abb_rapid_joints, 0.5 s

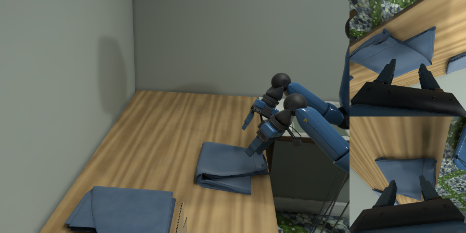R joints -8 -8 132 15 -95 -82, 445 -109 885, 43 31 -84, -89 -1 -46, 60. L joints -30 -5 130 -13 -97 -12, 442 65 889, 51 -4 -86, 52 80 28, 60. Torso joints 628. Base. Camera 547 1280 1546, 14 -90 -40, -99 -16 1
T_ROB_R: MoveAbsJ [-7.9,-8.0,131.9,14.6,-94.5,-82.3], vmax, fine, tool0;
T_ROB_R: g_MoveTo 59.9;
T_ROB_L: MoveAbsJ [-29.9,-5.1,130.4,-13.0,-96.7,-11.9], vmax, fine, tool0;
T_ROB_L: g_MoveTo 60.3;
Set_torso [627.8];
Set_base [0.0,0.0,0.0];

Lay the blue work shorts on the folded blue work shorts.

T_ROB_R: MoveAbsJ [-6.9,-1.3,126.3,15.4,-98.8,-81.9], vmax, fine, tool0;
T_ROB_L: MoveAbsJ [-26.0,2.0,124.8,-13.4,-103.1,3.4], vmax, fine, tool0;
